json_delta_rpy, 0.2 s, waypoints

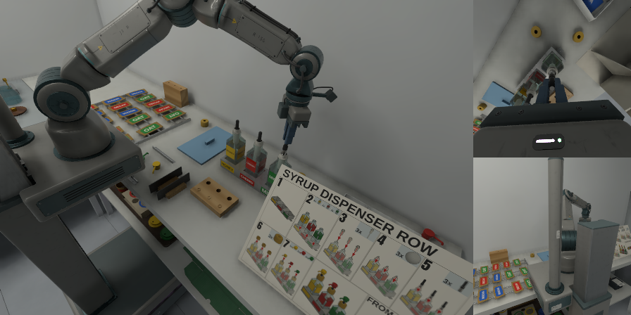R 479 -447 244, 0 1 -100, -66 -75 0, 11. Base. Camera -74 -706 648, 59 49 -64, 67 -74 6

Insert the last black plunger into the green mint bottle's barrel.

{"arm": {"position": {"x": -0.1, "y": -0.1, "z": -2.1}, "grip": 0.00}, "base": {"forward": -0.2, "left": 0.0, "turn_left": 0.0}}
